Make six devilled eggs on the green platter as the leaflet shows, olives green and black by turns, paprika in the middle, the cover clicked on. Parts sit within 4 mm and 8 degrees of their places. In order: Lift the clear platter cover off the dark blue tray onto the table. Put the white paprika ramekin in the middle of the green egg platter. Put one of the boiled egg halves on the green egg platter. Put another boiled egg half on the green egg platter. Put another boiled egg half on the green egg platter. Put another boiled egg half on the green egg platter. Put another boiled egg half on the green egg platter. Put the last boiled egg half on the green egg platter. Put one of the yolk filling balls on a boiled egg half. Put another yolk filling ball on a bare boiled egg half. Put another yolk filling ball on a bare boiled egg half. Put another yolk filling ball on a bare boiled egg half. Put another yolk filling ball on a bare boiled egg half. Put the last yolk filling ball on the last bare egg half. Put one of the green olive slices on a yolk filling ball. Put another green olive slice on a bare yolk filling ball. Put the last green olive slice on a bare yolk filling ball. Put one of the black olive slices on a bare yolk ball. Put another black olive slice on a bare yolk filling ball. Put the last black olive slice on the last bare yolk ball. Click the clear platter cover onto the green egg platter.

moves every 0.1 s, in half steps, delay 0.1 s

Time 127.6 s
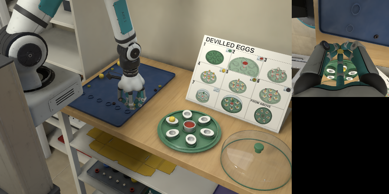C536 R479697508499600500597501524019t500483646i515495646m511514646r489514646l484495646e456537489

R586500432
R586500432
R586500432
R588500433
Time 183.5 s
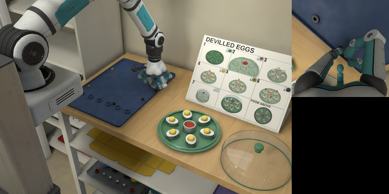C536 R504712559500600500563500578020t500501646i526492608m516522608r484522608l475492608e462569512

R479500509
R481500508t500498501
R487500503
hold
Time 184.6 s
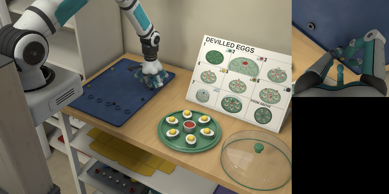C536 R500712562500600500563500578020t500501646i526492608m516522608r484522608l475492608e460568514

R529458513t500501500
R549466522t500502499
R548488520
R535506515t500501499
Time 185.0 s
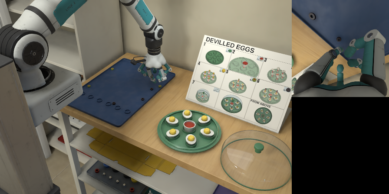C536 R505704565500600500563500578020t500499647i526492608m516522608r484522608l475492608e461566512

R518510506
hold
R499498498
hold
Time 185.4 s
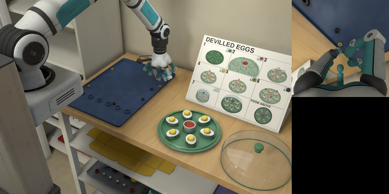C536 R510706567500600500563500578020t500500646i526492608m516522608r484522608l475492608e463571513

R499500498
R499514496
R499528496
R499528496
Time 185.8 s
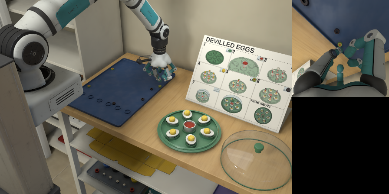C536 R510707567500600500563500578020t500500646i526492608m516522608r484522608l475492608e463571513

R497520497
R499508498
hold
R491500505
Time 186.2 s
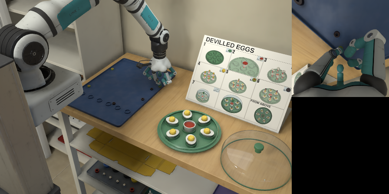C536 R510712567500600500563500578020t500501646i526492608m516522608r484522608l475492608e464575514

R482500512t500499501
R477500516
R480500514
R488500507t500498502
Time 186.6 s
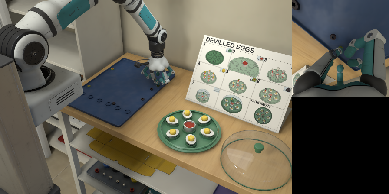C536 R507712569500600500563500578021t500501646i526492608m516522608r484522608l475492608e462575515

hold
Rt500497502
R500500497t500497501
R497496497
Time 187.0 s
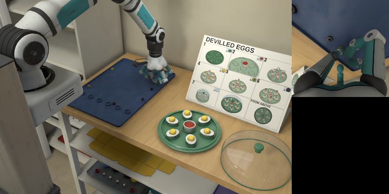C536 R506712571500600500563500578021t500502646i526492608m516522608r484522608l475492608e461575516

R487480497t500497501
R473462499t500497501
R438460500t500499500
R405472501t500501499
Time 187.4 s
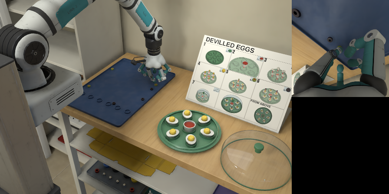C536 R504709571500600500563500578020t500499647i526492608m516522608r484522608l475492608e459570516

R389482500
R388490499
R388496499
R389498500
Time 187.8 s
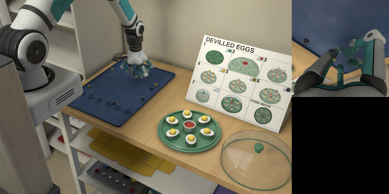C536 R480704571501600500563500578020t500499646i526492608m516522608r484522608l475492608e448560518

R389496500
R388498499
R388498499
R388498499
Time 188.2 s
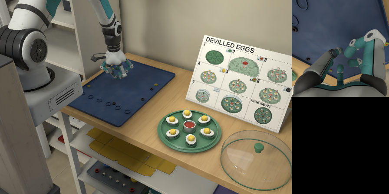C536 R455704572501600500563500578020t500500646i526492608m516522608r484522608l475492608e435555521

R388498499
R392502498
R412508500
R438510500
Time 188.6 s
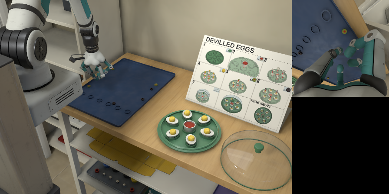C536 R431704573501600500563500578020t500500646i526492608m516522608r484522608l475492608e421552523

R469506497
hold
hold
R502498499
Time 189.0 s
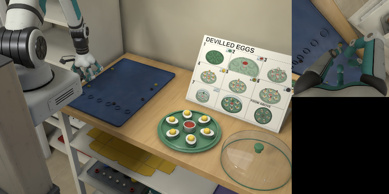C536 R422706573500600500563500578020t500500646i526492608m516522608r484522608l475492608e416553525

R500502500
R500514497
R500526497
R502528499
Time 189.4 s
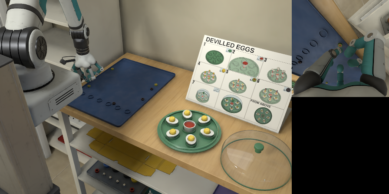C536 R422707573500600500563500578020t500500646i526492608m516522608r484522608l475492608e417554525

R500520497
R502508496
hold
R511500491t500500501
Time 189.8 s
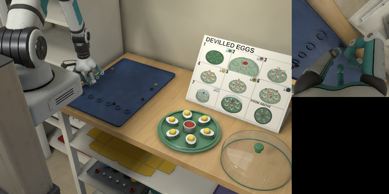C536 R422712573500600500563500578020t500500646i526492608m516522608r484522608l475492608e417558527

R519500485
R522500482t500499501
R519500485t500498501
R512500490
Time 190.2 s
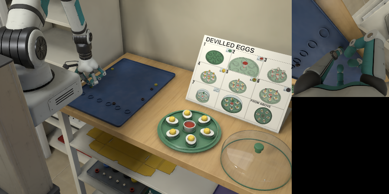C536 R425712571500600500563500578021t500502646i526492608m516522608r484522608l475492608e419557527

Rt500497502
Rt500497502
Rt500496502
hold
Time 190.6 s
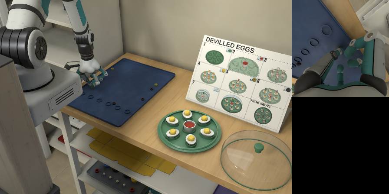C536 R427712570500600500563500578021t500502646i526492608m516522608r484522608l475492608e420557526

hold
Rt500496502
R500496497t500496502
R502478499
R508460506500498500500
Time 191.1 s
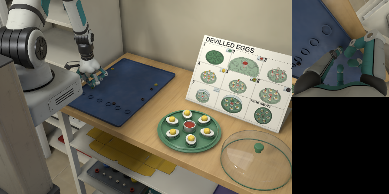C536 R427712570500600500563500578020t500500647i526492608m516522608r484522608l475492608e420557526

R533456530500490500500t500501499
R556466555500482500500t500502499
R568478571503474503500
R567488575505468503500
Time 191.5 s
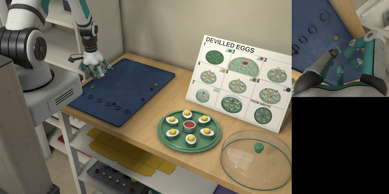C536 R434704577500600500557500582021t500499647i526492608m516522608r484522608l475492608e423554524

R560494580508466504500
R551496585509468505500
R537500589511472507500
R522504590511478507500
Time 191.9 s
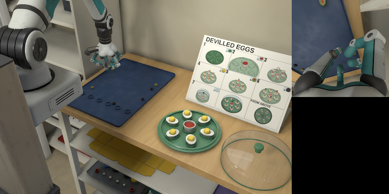C536 R447702595496600504535498594020t500499647i526492608m516522608r484522608l475492608e430563527

R506512570508488504500
R496518545
R494512521
hold
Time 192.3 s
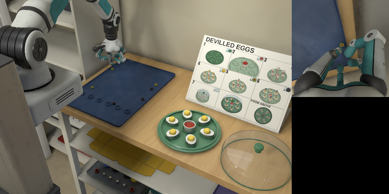C536 R449705610492599508525494597020t500500647i526492608m516522608r484522608l475492608e432576532

hold
hold
hold
hold
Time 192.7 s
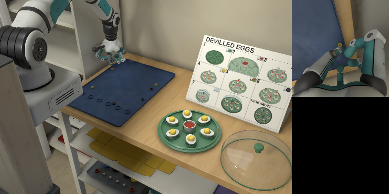C536 R449706612492599509526493596020t500500647i526492608m516522608r484522608l475492608e432576532

R503498497
hold
R502496496
hold
hold
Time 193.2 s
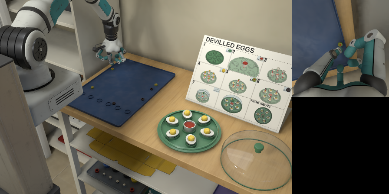C536 R449706612492599509526493596020t500500647i526492608m516522608r484522608l475492608e432576532

hold
R497514500
R496530501
R497530500
R500520497
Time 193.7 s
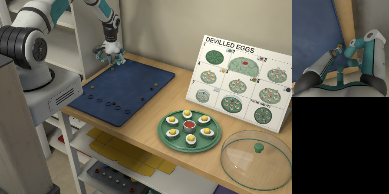C536 R449709612492599509526494596020t500500647i526492608m516522608r484522608l475492608e432579533

hold
R502502493
R513502481
R527500467
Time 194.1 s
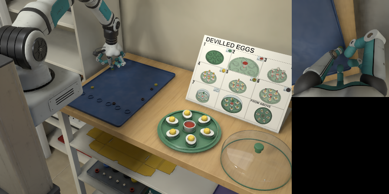C536 R449712612492599509526493596021t500502646i526492608m516522608r484522608l475492608e432581533

R532500463
R529498469
R516496482
R505498491
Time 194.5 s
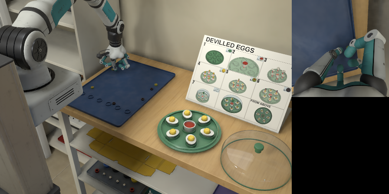C536 R455712606492599509526493596020t500500647i526492608m516522608r484522608l475492608e436578531

hold
hold
R499488498495500497500
R499480498491500492500
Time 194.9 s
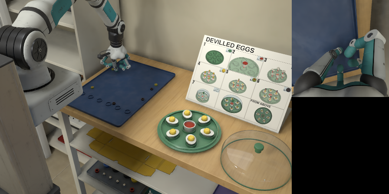C536 R455712605492599509526493596020t500500647i526492608m516522608r484522608l475492608e436578531

R499476498490500490500
R499478498488500489500
R502484499
hold
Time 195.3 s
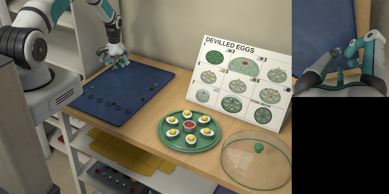C536 R455708605499600501525499597020t500500647i526492608m516522608r484522608l475492608e433577532

hold
hold
Rm500500501r500500501
Rt500487505i506498513m502503511r498503511l494498513
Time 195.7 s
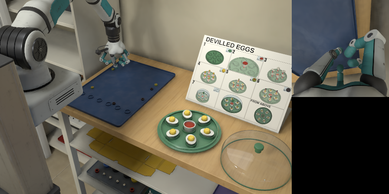C536 R455708605500600500525500597020t500500647i526492608m516522608r484522608l475492608e433577532

Rt500457510i531489533m512517531r488516531l469490533
Rt500434506i565479531m527538538r473538538l438480533
Rt500426495i575475510m533546526r467546526l429477515
Ri559481490m524533510r476534510l445482494
